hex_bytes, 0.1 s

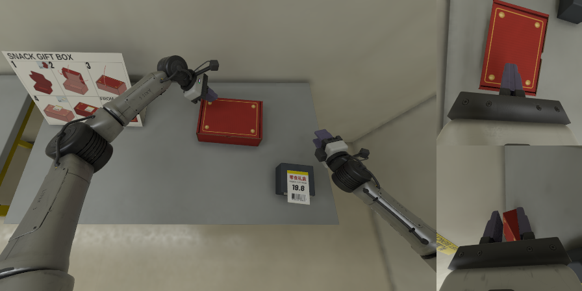R 366 614 271, -12 41 90, 20 90 -38, 30. L -23 573 412, 67 74 -5, -7 -1 -100, 0. Head 0 69. Camera 752, 0 93 36, 100 0 0

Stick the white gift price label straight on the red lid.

84389E7B075788085CAF8800800800800800800FFE800800
